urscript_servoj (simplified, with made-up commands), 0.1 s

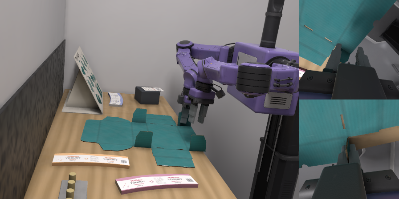R joints 89 46 71 135 -82 -93 122, 331 -110 32, 9 -1 -100, -3 -100 0, 6. L joints 95 47 82 137 -63 -103 53, 337 110 109, 7 1 -100, -93 -36 -7, 36. Torso joints 780. Base. Camera 718 1364 507, -14 -96 -25, -99 12 11
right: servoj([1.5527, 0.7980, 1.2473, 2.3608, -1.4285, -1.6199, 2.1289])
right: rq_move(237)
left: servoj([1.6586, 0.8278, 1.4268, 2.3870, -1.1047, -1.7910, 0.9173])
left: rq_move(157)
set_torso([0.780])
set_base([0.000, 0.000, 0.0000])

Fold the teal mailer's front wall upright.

right: servoj([1.5382, 0.7727, 1.3089, 2.1489, -1.0567, -1.6506, 1.8957])
right: rq_move(254)
left: servoj([1.6108, 0.7793, 1.4329, 2.4147, -1.1954, -1.8095, 0.8703])
set_base([0.000, 0.000, -0.0003])
